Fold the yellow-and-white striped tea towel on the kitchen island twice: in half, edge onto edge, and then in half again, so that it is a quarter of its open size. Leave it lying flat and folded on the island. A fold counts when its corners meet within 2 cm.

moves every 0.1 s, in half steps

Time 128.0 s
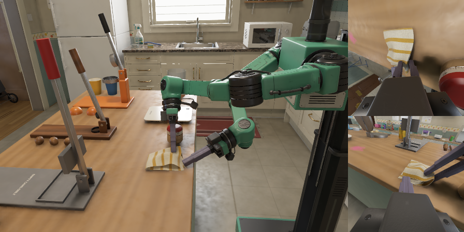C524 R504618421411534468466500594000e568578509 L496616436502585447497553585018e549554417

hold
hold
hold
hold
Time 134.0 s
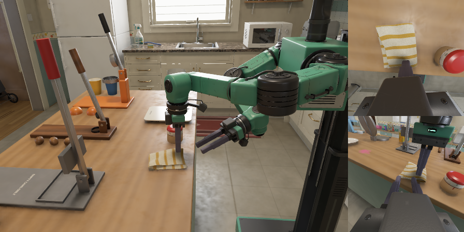C524 R517608428412534468466500594030e566577519 L500615435500600500493500600000e558547388

L504516510
L504516510
L503514508
L503512506
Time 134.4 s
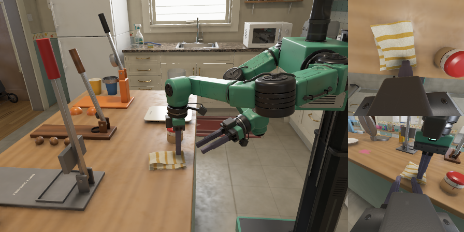C524 R517608428412534468466500594030e566577519 L500619437500600500493500600000e558549389

L503510504
L503506504
hold
L502504502
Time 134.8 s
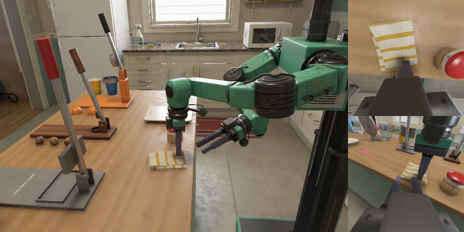C524 R517608428412534468466500594030e566577519 L500619437499600500493500600000e558550390

hold
hold
L502488502
L503472504500500498510
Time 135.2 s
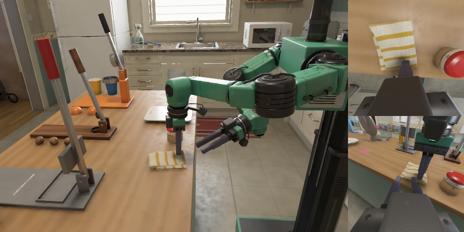C524 R517608428412534468466500594030e566577519 L500618437500600500493500600000e558549390

L501456506496500499509
L502446510488500500528
L502440516478502499500
L503438522469504499540
